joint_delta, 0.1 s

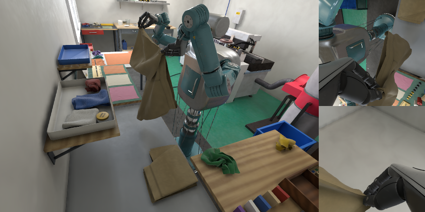R joints 94 65 -41 134 57 -65 49, 436 -195 686, 77 26 -59, 53 27 80, 0, tips 14 37 125, 22 49 125, 5 51 126. L joints 97 38 -32 82 119 -115 -138, 438 190 646, 51 -75 -42, 75 15 64, 0, tips 16 -35 125, 21 -50 125, 5 -47 126. Torso joints 425. Base. Camera 748 833 860, -35 -73 -59, -92 38 7

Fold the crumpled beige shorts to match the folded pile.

R500500500500501500500500t505536482i497477488m500488493 Lt503464483i496523489m501512493 B500500500
